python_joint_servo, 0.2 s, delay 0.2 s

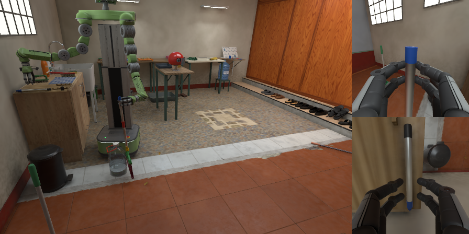R joints 63 18 42 41 44 -126 -34, 318 -662 913, 0 0 -100, 96 27 0, 28, tips 18 -22 147, 18 22 147, -18 22 146, -18 -22 146. L joints 31 11 -3 36 129 -97 -18, 495 164 785, 71 -71 -1, -71 -71 -1, 14, tips 18 15 146, 18 -15 147, -18 -16 146, -18 15 145. Torso joints 773. Base. Camera 2139 560 1347, -92 5 -39, 4 100 2
right.servo_j([1.099, 0.313, 0.726, 0.717, 0.774, -2.193, -0.596])
right.gripper.move(0.028)
right.move_thumb(0.018, -0.022, 0.147)
right.move_index(0.018, 0.022, 0.147)
right.move_middle(-0.018, 0.022, 0.146)
right.move_ring(-0.018, -0.022, 0.146)
left.servo_j([0.549, 0.195, -0.051, 0.620, 2.248, -1.685, -0.318])
left.gripper.move(0.014)
left.move_thumb(0.018, 0.015, 0.146)
left.move_index(0.018, -0.015, 0.147)
left.move_middle(-0.018, -0.016, 0.146)
left.move_ring(-0.018, 0.015, 0.145)
torso.move(0.773)
base.move(0.000, 0.000, 0.000)

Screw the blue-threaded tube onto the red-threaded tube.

right.servo_j([1.112, 0.440, 0.510, 0.653, 0.639, -1.952, -0.741])
right.move_index(0.018, 0.022, 0.146)
left.servo_j([0.549, 0.199, -0.054, 0.614, 2.258, -1.691, -0.319])
left.gripper.move(0.001)
left.move_thumb(0.018, -0.011, 0.132)
left.move_index(0.018, 0.023, 0.125)
left.move_middle(-0.018, 0.020, 0.125)
left.move_ring(-0.018, -0.019, 0.126)
